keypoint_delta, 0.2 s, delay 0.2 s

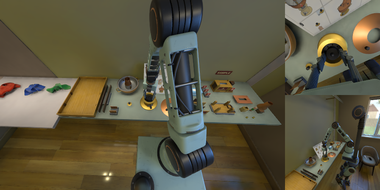R 56 654 447, 0 100 0, 96 0 -29, 56. Base. Camera 1492, 0 81 58, 100 0 0

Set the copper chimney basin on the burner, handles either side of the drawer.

R486462512477499504523500496 B500500500
